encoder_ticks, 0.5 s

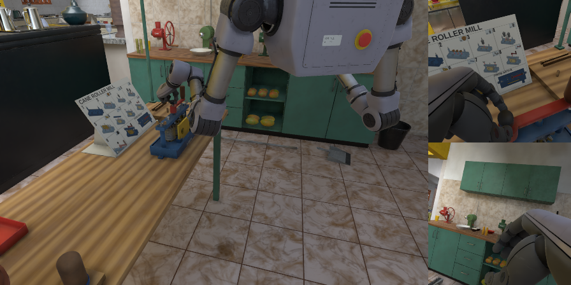R joints -8 14 135 0 -46 40, 501 -293 396, 70 26 -67, 71 -36 61, 29, tips 15 24 125, 22 69 125, 5 69 125, -13 69 121, -33 70 110. L joints 5 15 106 -5 -75 71, 527 385 220, 34 -27 -90, -52 -85 6, 9, tips 15 -30 124, 22 -63 125, 5 -45 63, -12 -43 56, -28 -40 51. Torso joints 563. Base. Camera -669 470 645, 85 -21 -48, -24 -97 1
1951,2208,3579,2046,1525,2505,29,15,24,125,22,69,125,5,69,125,-13,69,121,-33,70,110,2104,2214,3252,1991,1197,2860,9,15,-30,124,22,-63,125,5,-45,63,-12,-43,56,-28,-40,51,563,0,0,2048

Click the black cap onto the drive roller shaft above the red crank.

1951,2207,3579,2046,1525,2505,29,15,24,125,22,69,125,5,68,125,-13,68,121,-33,70,110,2099,2211,3238,1987,1215,2862,0,16,-37,122,21,-55,123,5,-45,63,-12,-43,56,-28,-40,52,562,0,0,2048
